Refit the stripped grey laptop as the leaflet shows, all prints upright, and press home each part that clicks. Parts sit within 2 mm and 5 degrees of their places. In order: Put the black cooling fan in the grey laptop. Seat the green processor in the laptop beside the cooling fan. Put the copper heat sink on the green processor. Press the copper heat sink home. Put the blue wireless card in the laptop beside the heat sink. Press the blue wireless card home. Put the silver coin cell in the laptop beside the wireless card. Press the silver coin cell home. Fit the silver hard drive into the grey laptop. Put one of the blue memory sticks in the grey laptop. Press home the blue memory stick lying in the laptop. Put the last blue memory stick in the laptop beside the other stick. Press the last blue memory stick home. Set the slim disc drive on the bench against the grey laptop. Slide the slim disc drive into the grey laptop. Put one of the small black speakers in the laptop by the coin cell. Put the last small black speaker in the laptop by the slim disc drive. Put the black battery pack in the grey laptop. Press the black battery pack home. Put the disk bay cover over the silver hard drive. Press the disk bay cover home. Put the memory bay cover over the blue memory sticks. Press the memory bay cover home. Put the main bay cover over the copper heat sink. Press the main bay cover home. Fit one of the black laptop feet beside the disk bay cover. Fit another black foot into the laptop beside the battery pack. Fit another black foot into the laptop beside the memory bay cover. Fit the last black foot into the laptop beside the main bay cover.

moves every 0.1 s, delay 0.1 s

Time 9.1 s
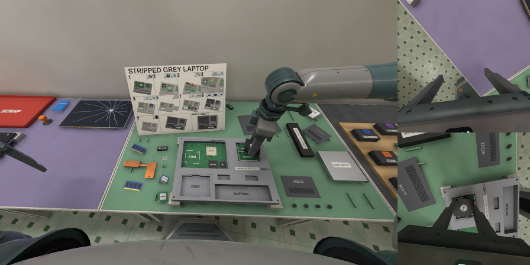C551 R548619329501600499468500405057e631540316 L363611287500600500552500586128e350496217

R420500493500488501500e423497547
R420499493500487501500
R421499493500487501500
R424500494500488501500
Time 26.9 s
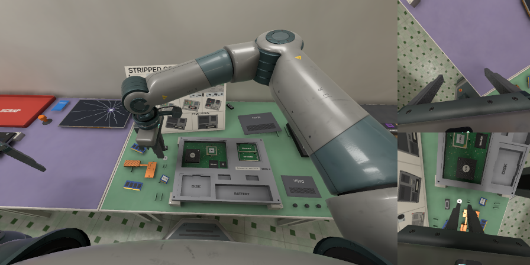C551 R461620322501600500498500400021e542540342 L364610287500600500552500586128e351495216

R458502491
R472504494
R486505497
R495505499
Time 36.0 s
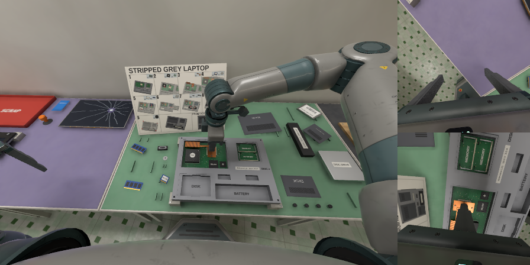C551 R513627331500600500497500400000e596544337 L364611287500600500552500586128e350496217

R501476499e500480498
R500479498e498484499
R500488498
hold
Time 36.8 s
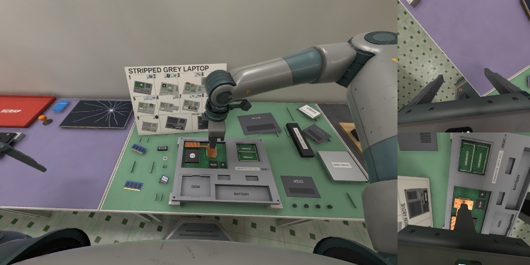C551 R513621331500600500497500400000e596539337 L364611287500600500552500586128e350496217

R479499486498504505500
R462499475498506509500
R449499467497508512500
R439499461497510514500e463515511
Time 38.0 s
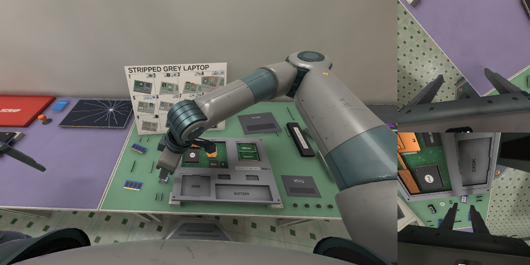C551 R469621304465594497475488404038e569551343 L364610287500600500552500586128e351495217

R496504496
R500503498
hold
hold
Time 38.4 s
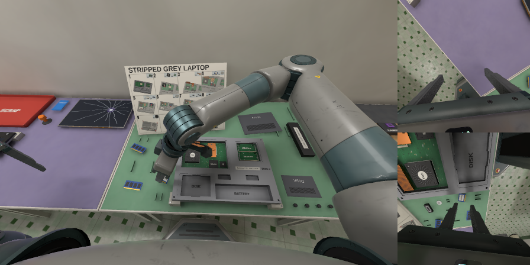C551 R467622303464593497474487404038e566554343 L364610287500600500552500586128e351495216

hold
R501509500500501500500
R501520501500501499500
R502530501
R501533501
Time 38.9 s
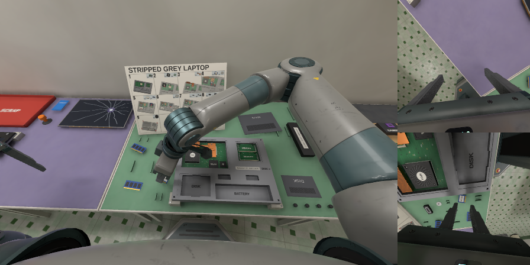C551 R467625303464593497474487404038e566556343 L364610287500600500552500586128e351495217

R501529499
R501522499e500515498
R501512499
hold
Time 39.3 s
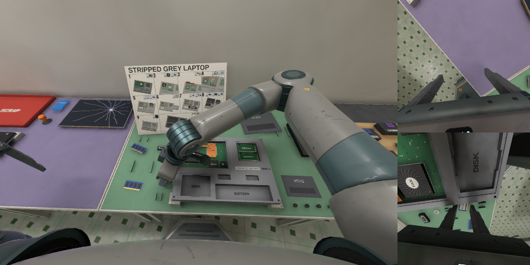C551 R467635303465594497474487404038e566564343 L364610287500600500552500586128e351495216

R501501499
hold
hold
R501500499500500500476
hold
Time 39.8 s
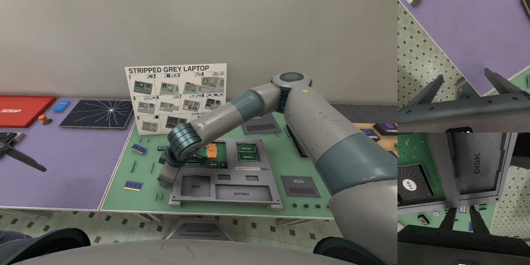C551 R467637303465594498474488404038e566565343 L364611287500600500552500586128e351496217

hold
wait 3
R501487499
R502472499
R506451500500499498500
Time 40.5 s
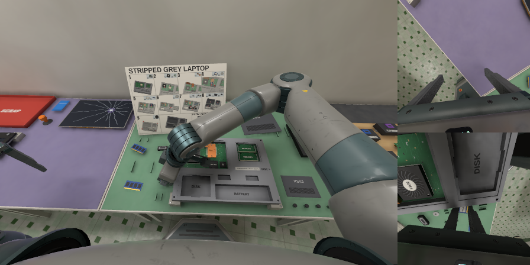C551 R467637303465594498474488404026e566565342 L364611287500600500552500586128e351496217

R515441501500497495500e502445503 Le499501500
R534452502500492487500
R554472504500488479500
R566490505501485473500
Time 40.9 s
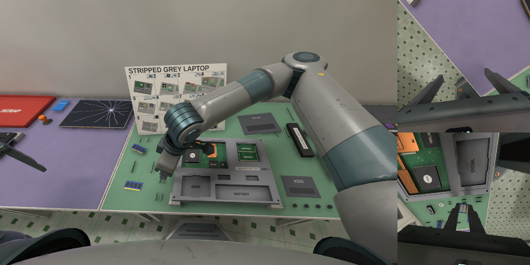C551 R472620304470595497476489404026e568549343 L364611287500600500552500586128e351496217

R567499506501484471500
R558506505502486474500
R546512504502489479500
R531517502502493487500
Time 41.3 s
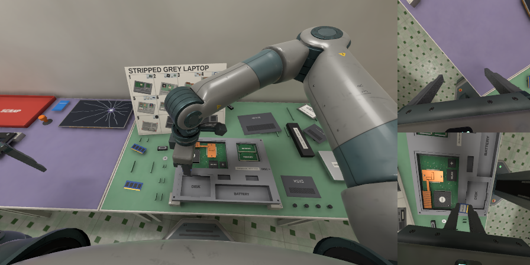C551 R492618306500600496491496401026e569538343 L364610287500600500552500586128e351496217

R518518501
R509515500
R503510499
R501505499
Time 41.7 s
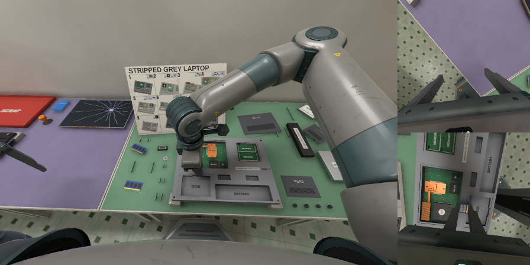C551 R501624307512599498496498400026e568539343 L364611287500600500552500586128e351496217

hold
hold
hold
R501499499500500500510
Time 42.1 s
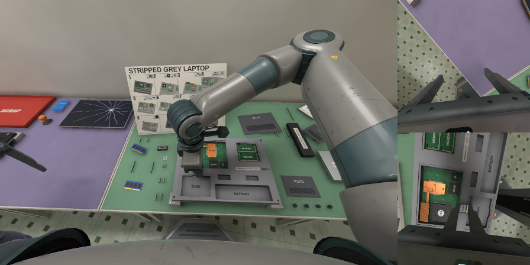C551 R501625307512599498496498400026e568540343 L364611287500600500552500586128e351496217

hold
hold
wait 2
R501495499
R501491499e500491499
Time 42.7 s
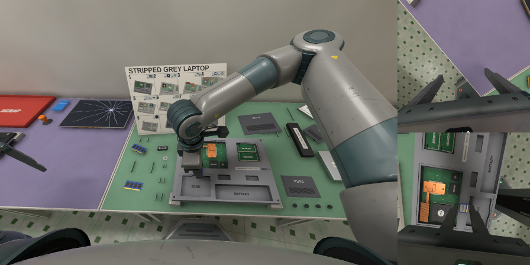C551 R501625307512599498496498400036e568540343 L364611287500600500552500586128e351496217

R501488499
R501489499
hold
hold
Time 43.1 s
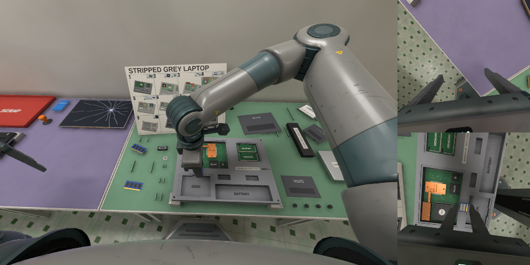C551 R501622307512599498496498400036e568537343 L364610287500600500552500586128e351496217

hold
hold
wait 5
R500499500500490501505
R500500500500479502500
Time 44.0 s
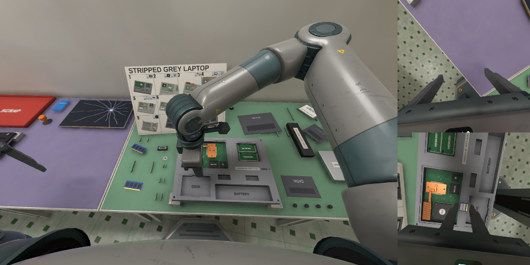C551 R501621307512599498497498400036e568536343 L364610287500600500552500586128e351496217

R500500500500466503500
R500501500500459503500
R500501500500454504500e506503500
R500501500499453504500
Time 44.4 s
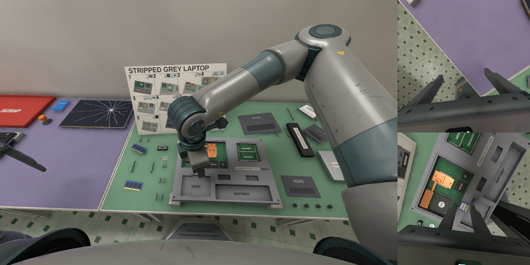C551 R500622307509600502535498406041e569537343 L364610287500600500552500586128e351496217

R500501499498453503500
R500501499498453503500
R500501499498453503500e510503499
R500501499497453503500
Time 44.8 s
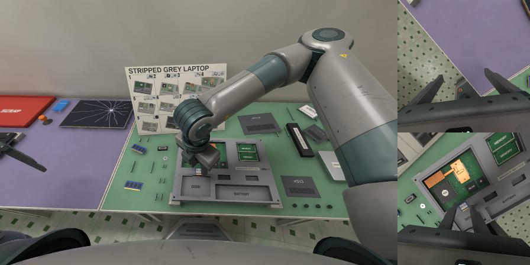C551 R500622307504600503579499439041e571539343 L364611287500600500552500586128e351496217

R500501498497455502500
R500502498497459501500
R501505499498470501500
R501509499499482500500
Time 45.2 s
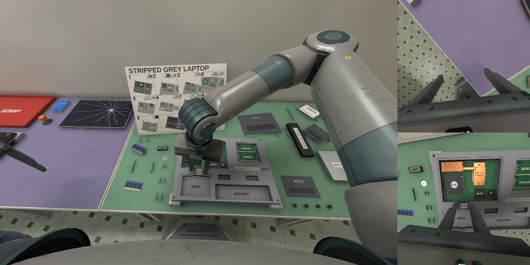C551 R500623307500600501599500485041e575540342 L364611287500600500552500586128e351496217

R501508499
R500504499500497500500
R500500499
hold
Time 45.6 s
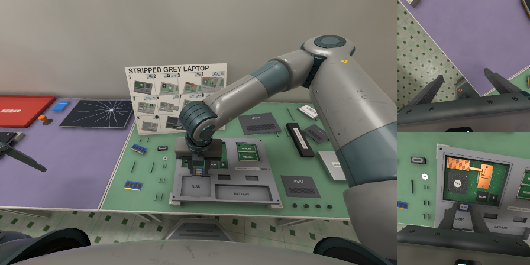C551 R500626307500600500600500496041e575543342 L364611287500600500552500586128e351496217

hold
R501500499500500500476
hold
hold
hold
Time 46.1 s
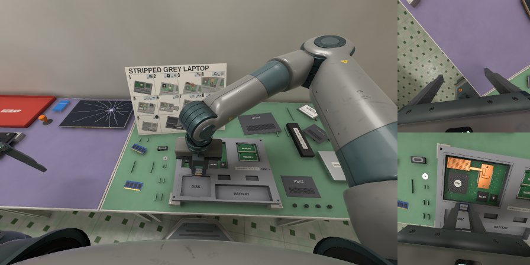C551 R500626307500600500600500497029e575543342 L364611287500600500552500586128e351496217

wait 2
R507495502
R513490507
R524488514e532488493
R531490519e541488490
R534494519e544495489
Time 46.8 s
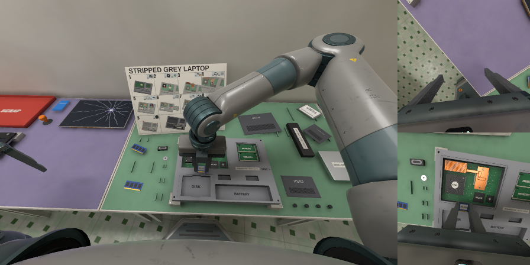C551 R502624308500600500600500497029e580541341 L364611287500600500552500586128e351496217

R530498517e539499490
R521504512e525503493
R512508507
R505507502
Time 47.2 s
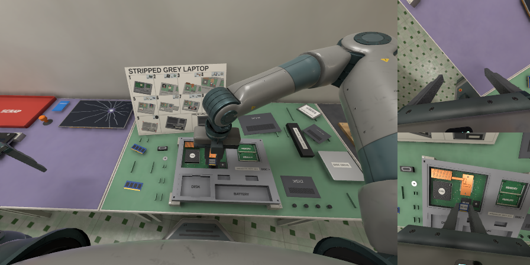C551 R513623315500600500600500496029e593540338 L363611287500600500552500586128e350496217

hold
hold
hold
hold
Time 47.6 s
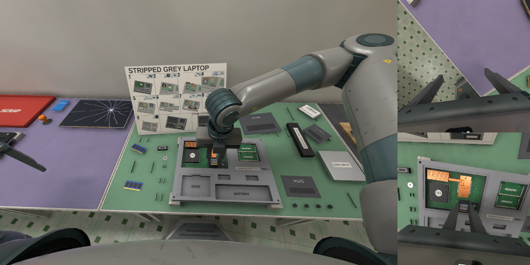C551 R514624316500600500600500497029e594540338 L364610287500600500552500586128e351496217

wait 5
R501505500500499500500
R501510500
R500513499
R500512499
